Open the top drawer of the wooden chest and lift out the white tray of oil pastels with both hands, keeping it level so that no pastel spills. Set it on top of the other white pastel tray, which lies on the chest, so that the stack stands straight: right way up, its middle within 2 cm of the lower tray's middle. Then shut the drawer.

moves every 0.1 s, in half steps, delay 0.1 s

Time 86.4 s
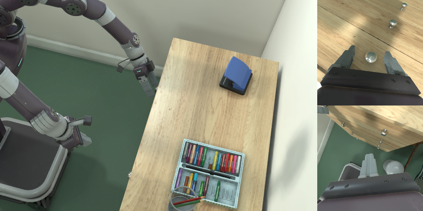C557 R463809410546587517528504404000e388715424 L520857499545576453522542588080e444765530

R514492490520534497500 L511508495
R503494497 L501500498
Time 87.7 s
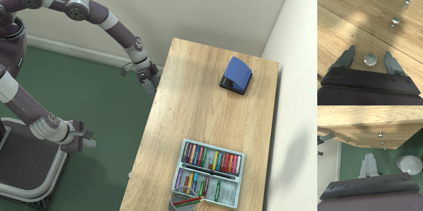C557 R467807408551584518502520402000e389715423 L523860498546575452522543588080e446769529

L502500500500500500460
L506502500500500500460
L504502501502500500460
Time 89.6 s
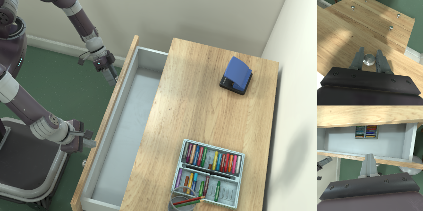C557 R467807408551584519502520402000e389715423 L476859511546575452522542588034e418754537

Re502506500 L389508526e491478521
Re502506500 L402510522e499484523
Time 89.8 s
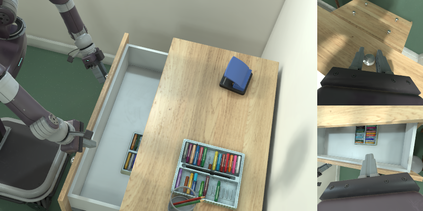C557 R467807408551584518502520402000e389715423 L465859513547574452523543588034e415750539

Re502506500 L416510519e497492519
L432510515e491498515
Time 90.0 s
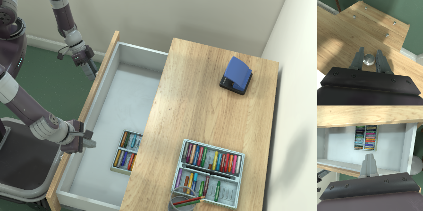C557 R467807408551584519502520402000e388716423 L455859516546574452523543587034e414748542

Re502502500 L443510512e497500513
L463510507e501502506
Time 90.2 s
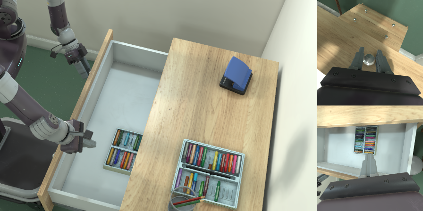C557 R467807408551584519502520402000e388716423 L448859517546574452523543587034e413747544

Le502504500
hold
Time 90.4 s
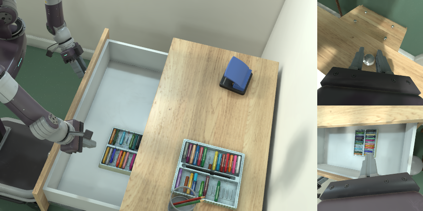C557 R467807408551584518502520402000e388716423 L445859518546574452523543587034e412747545

L488510501
R500500500 L488510501503500505521
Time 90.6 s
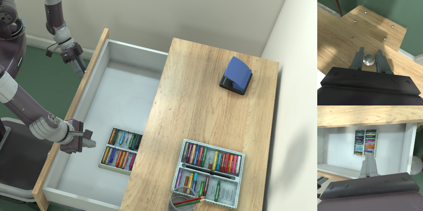C557 R467807408551584518502520402000e388716423 L445859518546574452523543587034e412747545

R504508499499504496500
R510516498499506494500 L488504501502502508500
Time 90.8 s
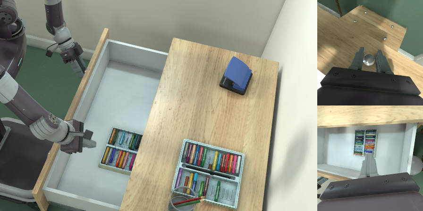C557 R467807408551584518502520402000e389716423 L445859518546575452523542588036e412747545

R514522497499508494500 L488470509506508517500
R515526494500508494500 L482440517513510528500
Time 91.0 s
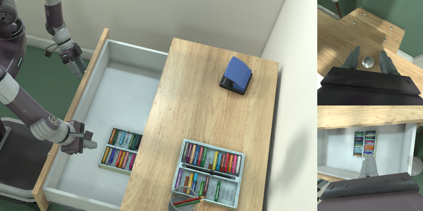C557 R468809408553583517500520402000e390717422 L443860518544576452522542588055e412747545

R515528494500508492500 L482418509511496536500
R517530492500510490500 L485406491506480542500
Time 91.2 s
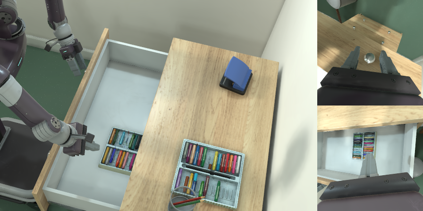C557 R470812407555582515498520402000e391719422 L441854520535582454521541589055e411738544

R518530491500510490500 L496404474500464543500
R519532493500510490500 L505404462494450543500
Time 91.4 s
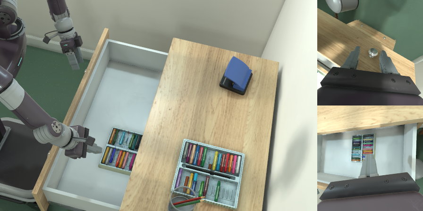C557 R472816406558580513495520402000e393721421 L440844520525588459508540591055e410725541

R521536493497512488500 L526416446483436541500
R523538492497512488500 L547430433475426541500
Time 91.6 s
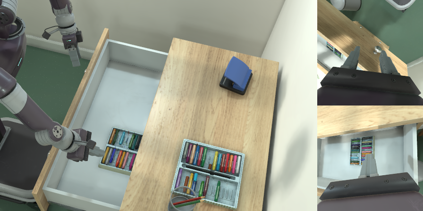C557 R474820405561578511492520402000e395725420 L441833516518591462485541590055e408715537

R523540492499512488500 L570454427468422539500
R524540490499514488500 L586476425465422531500
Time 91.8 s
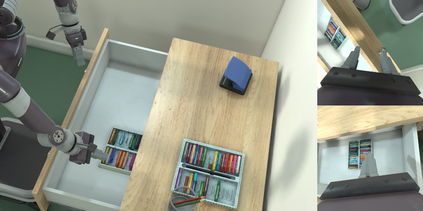C557 R477824404565576508489519403000e397729420 L446826509515590459455543578055e408710533

R524542490499514488500 L597486425463422526500
R523542492499512488500 L600488428465422523500
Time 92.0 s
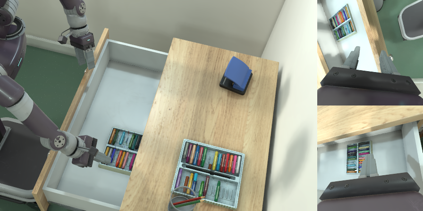C557 R479829403568573504485520403000e398735420 L455823501517587454429544556055e412712531

R521542493497510488500 L602488427463422524500
R519542493498510490500 L600490430462422522500
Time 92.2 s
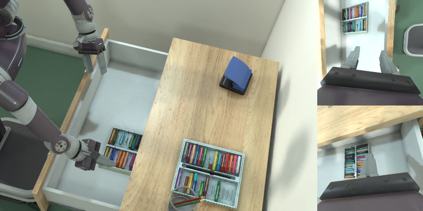C557 R482834402571571501481521404000e399741421 L466823493523583449413541528055e417715528

R517544496498510492500 L600494430462420522500
R514542499499508494500 L599500432465422523500
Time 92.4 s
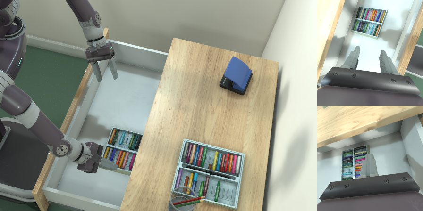C557 R484839402573568498479520404000e400747421 L477822485531579447406534496055e421718524

R512540499499504496500 L590526439462430522500
R511536501499502496500 L575556446461440518500
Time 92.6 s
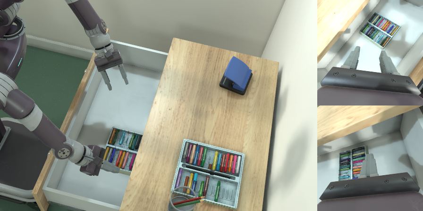C557 R486844401574567496476520405000e401752421 L488823478539575447409523465055e426722519

R509534504 L558582459465452515500
R507530504 L542596471467462510500
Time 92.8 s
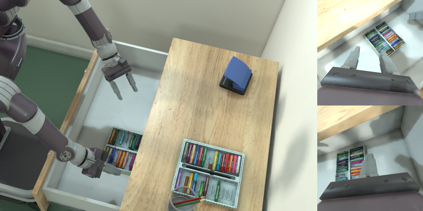C557 R488848401575566495476521405000e403757421 L496829471545571447418510443055e432730515

R505528503 L534594479471470507500
R505524503 L529584483475474506500
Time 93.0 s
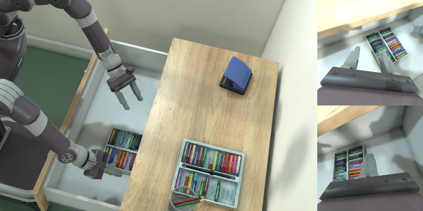C557 R489852402575566495476521405000e404760421 L501840468549567445427498432055e438741511

R503522503 L523574484477478506500
R503520503 L517562487481482505500
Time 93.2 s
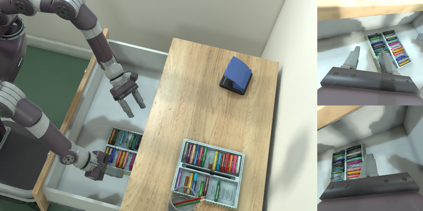C557 R489855402575566495476520405000e405763421 L504849466553564444434489426055e442751509

R503512503 L511538493488488501500
R500504502
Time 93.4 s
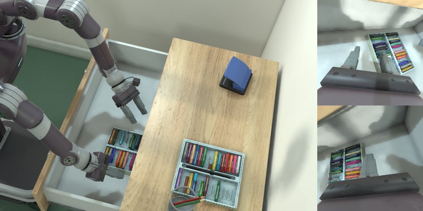C557 R490858402575566495476520405000e405766421 L506856464555561443439482423055e445758508

L498500500
R496496501
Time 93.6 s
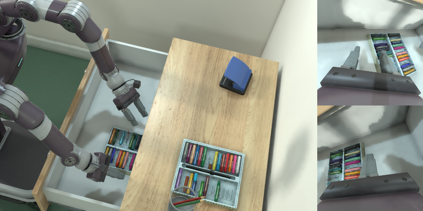C557 R490859402575566495476520405000e406766421 L507858464556560443441481422055e445761507

hold
hold
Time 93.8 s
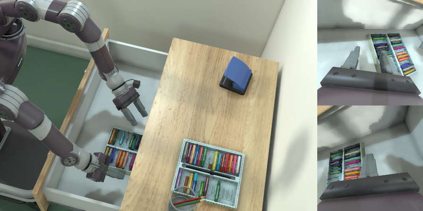C557 R490858402575566495476520405000e405766421 L507858464556560443441481422055e445761507

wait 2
R500498502 L500498502
hold
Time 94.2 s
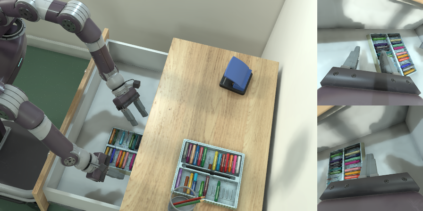C557 R490858402575566495476520405000e405766421 L507858464556560443441481422055e445761507

hold
hold
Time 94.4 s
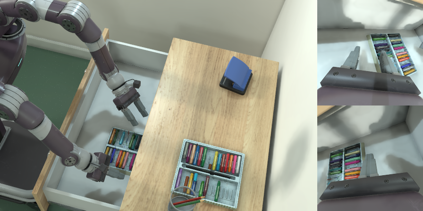C557 R490859402575566495476520405000e406766421 L507858464556560443441481422055e445761507

R500510506 L497510497500500500460
R500526510 L496524493500500500460
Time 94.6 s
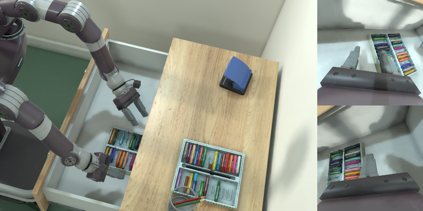C557 R490859402575566495476520405000e406766421 L507859464556560443441481422055e445761507

R501534512 L496530491500498500460
R501532514 L498530490500498500483
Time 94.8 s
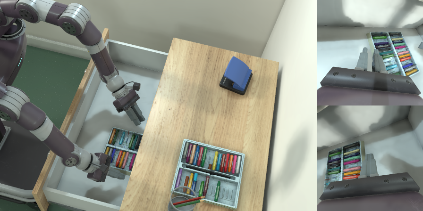C557 R491862403575566495476520405000e406769422 L507862463556560443441481421006e446764507

R502528516 L495526489
R502524518 L495522487
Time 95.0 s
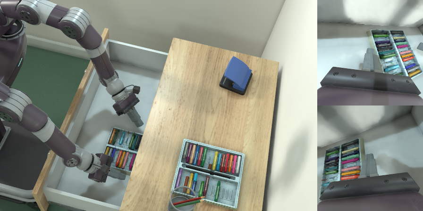C557 R491866405575566495476520405000e407772422 L507865461557560444442481421000e446767505

R501516520 L492514483
R501506522 L493506479
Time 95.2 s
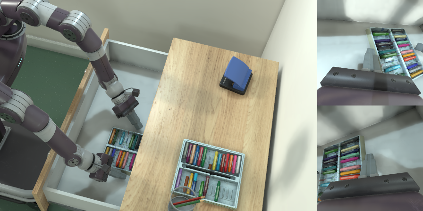C557 R492869407575566495476520405000e407775423 L507868460557560444442481421000e446769504

R504504524502498500500 L493502479
R506504523 L494502483
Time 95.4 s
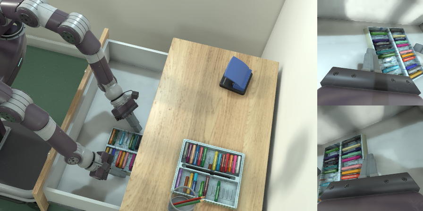C557 R492869408575566494475520405000e407776425 L506868458557560444442481421000e445770502

R504504524 L493502481
R504504524
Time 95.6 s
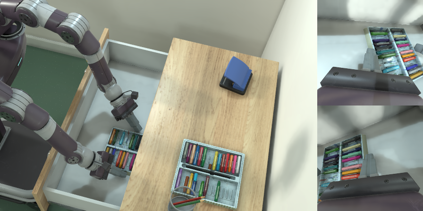C557 R492869408575566494475520405000e407776425 L506868458558560445443482420000e445770502

hold
R504504524504496499500
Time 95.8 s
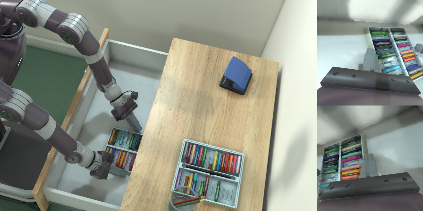C557 R492869408575566493474519405000e407776425 L506868458558561446443483420000e445770502

hold
hold
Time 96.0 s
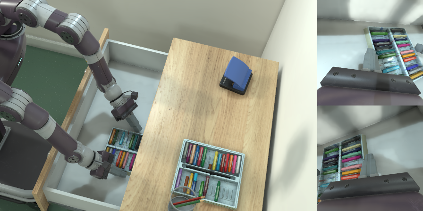C557 R492869408575566492474519405000e407777426 L506868458558561446443483420000e445770502

R501488522 L491486482
R497472519 L487472483
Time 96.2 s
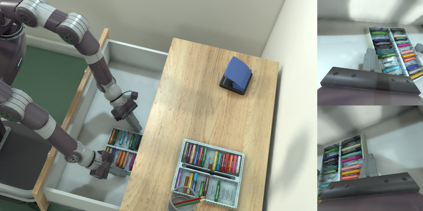C557 R492869408575566492474518405000e407777426 L506868458558561446443483420000e445770502

R494458518 L487456481
R490454517 L485450479
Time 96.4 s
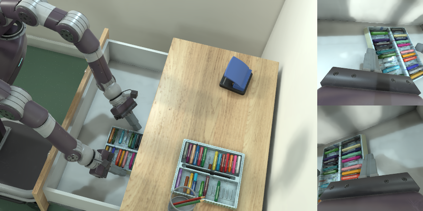C557 R491865408575566493474518405000e406774426 L505865458558562446443483419000e444767502

R485450516 L479444481
R480444517 L472442480
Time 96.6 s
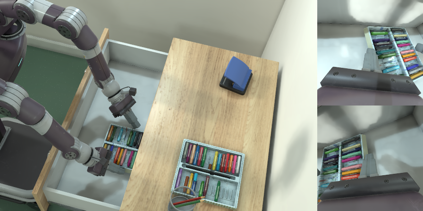C557 R490861408575566493474519405000e404770426 L503860458558562446443483419000e443763502

R469438516 L462438479
R458434514 L452430479
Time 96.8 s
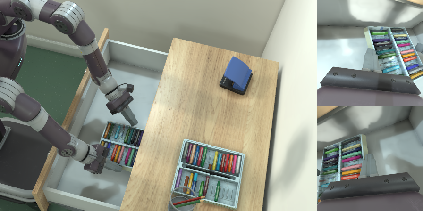C557 R487855408575566493474518405000e402764426 L500855458558562446443483419000e441757502

R452432514 L445426479
R454430513 L447426476
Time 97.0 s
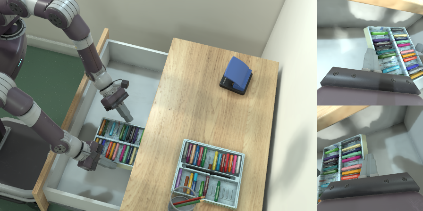C557 R481848408575566493474519405000e397757427 L495847457558561446443483419000e437750501

R463426509 L454424474
R470422505 L464416470
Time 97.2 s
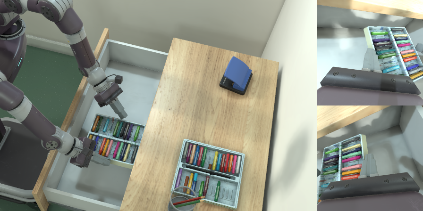C557 R476840407575566493474518405000e392750427 L490840457558562446443483419000e433742501

R482418502 L475412465
R493416498 L486412462
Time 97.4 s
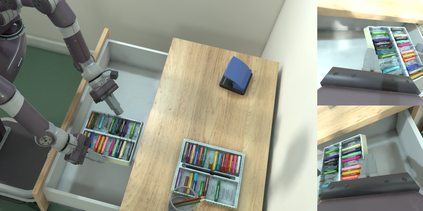C557 R473832406575566493474518405000e388743428 L487831455558562446443483419000e428735502

R506418492 L500412457
R520426489 L515418453
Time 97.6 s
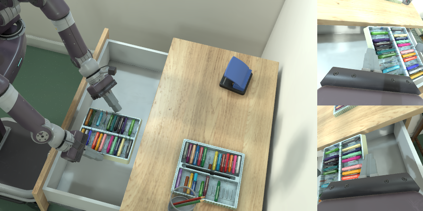C557 R472822403575566492474518405000e385736428 L486823453558562446443483419000e423729503

R543444483 L538438447
R563466480 L558460442493504498500
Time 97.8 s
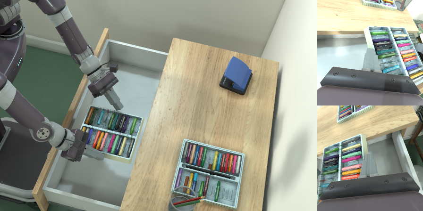C557 R475815400575566492474518405000e385730427 L489815449557562446443483420000e419725504

R577486477505496497500 L570478441
R579494478 L572488443491504496500
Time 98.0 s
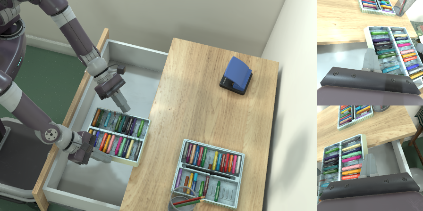C557 R482813395575566492474518405000e390728424 L496812445558562446443483420000e421726503

R578496481505496495500 L569492446
R574494484 L565490447
